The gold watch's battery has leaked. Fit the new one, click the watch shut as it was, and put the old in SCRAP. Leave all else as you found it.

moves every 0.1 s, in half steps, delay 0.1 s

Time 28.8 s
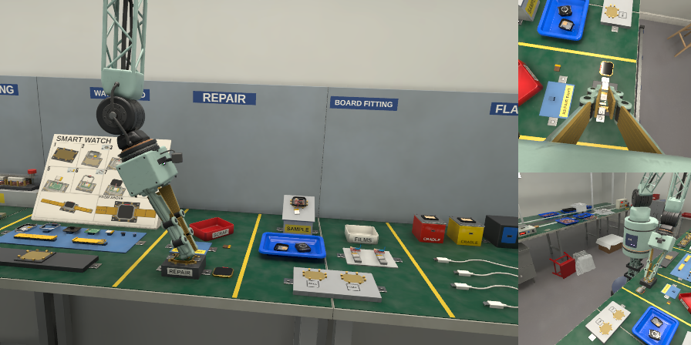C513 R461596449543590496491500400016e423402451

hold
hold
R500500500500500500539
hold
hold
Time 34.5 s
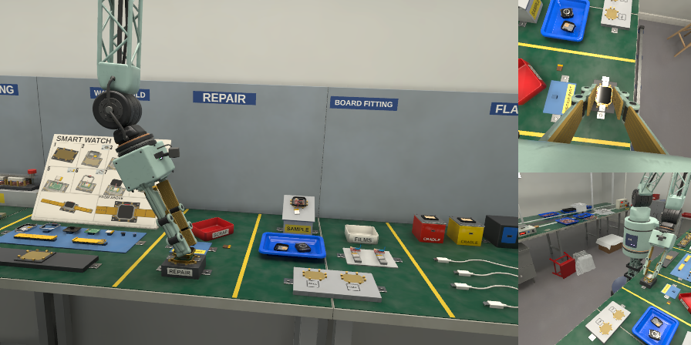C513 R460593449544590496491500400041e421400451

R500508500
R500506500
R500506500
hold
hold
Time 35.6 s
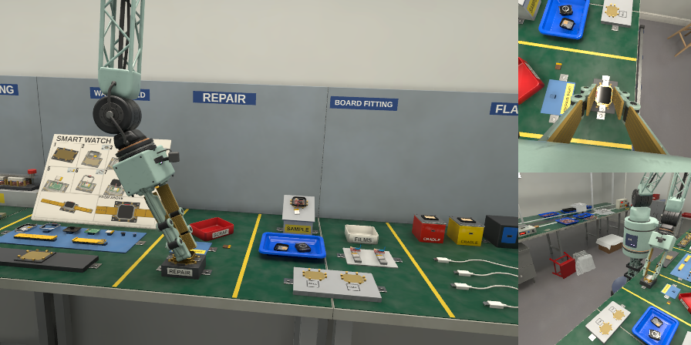C513 R459596449544590496491500400050e423402452

R500498500
R504492501
R508488499
R506488499
R501490498
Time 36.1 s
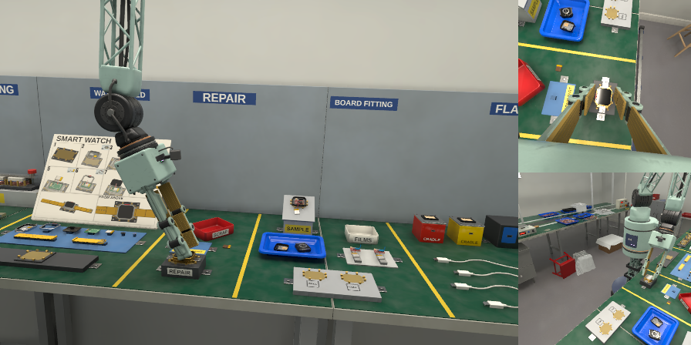C513 R461594449544590496491500400050e422400450

R500492500
hold
hold
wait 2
R500500500500500500478
hold
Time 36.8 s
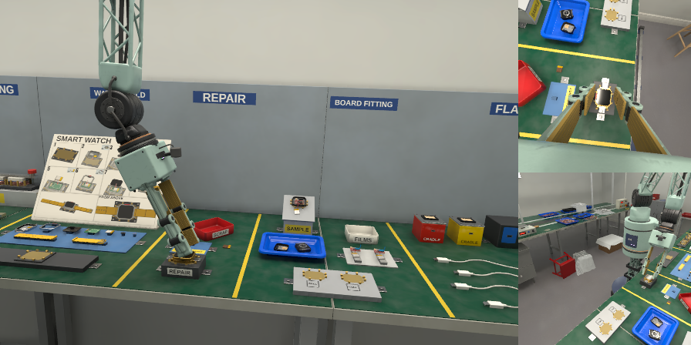C513 R461593449544590496491500400050e421399450

hold
hold
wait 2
R500502500
R500506500
R500510500
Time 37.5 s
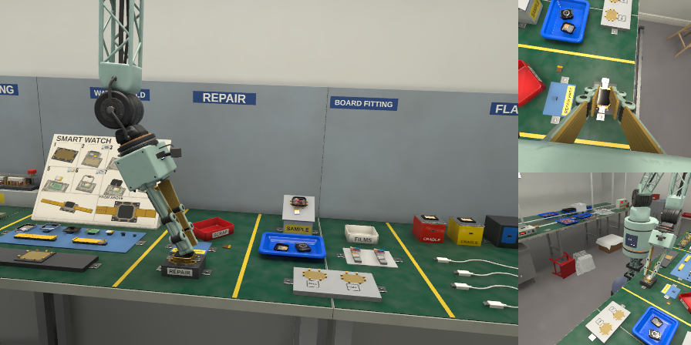C513 R461593449544590496491500400028e422399450

R500510500
R500510500
R503514500
R503518500
R503520500
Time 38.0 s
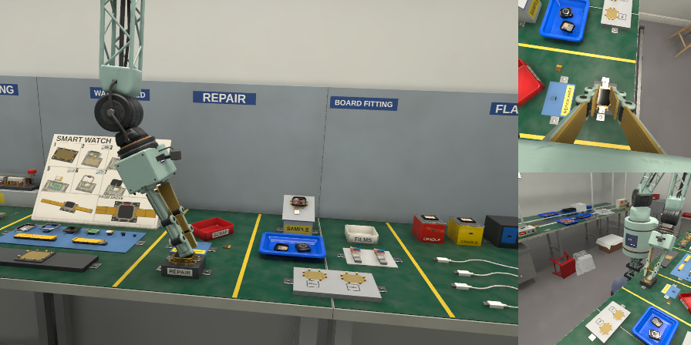C513 R461594449544590496491500400028e423400451

R503522500
hold
R503518500
R500508500
R500500500
R500492500
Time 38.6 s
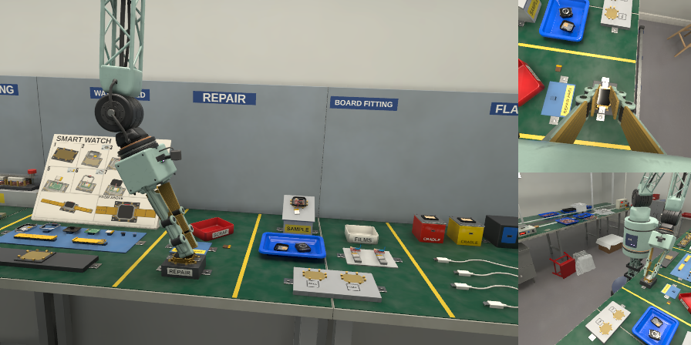C513 R461594449544590496491500400028e422400451

R500488500
hold
hold
hold
R500486503
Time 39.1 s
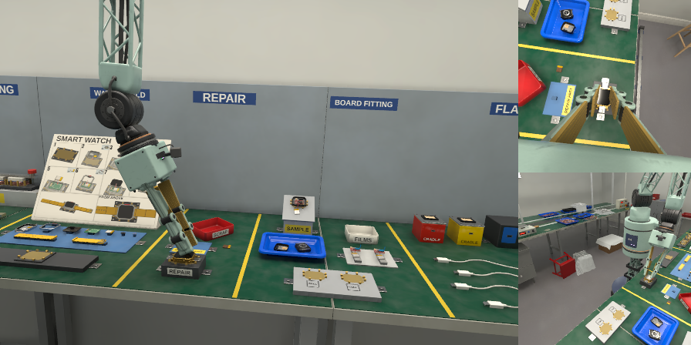C513 R461593449544590496491500400028e421399450

R504474511
R519476531
R534488555
R542500574
R546508579
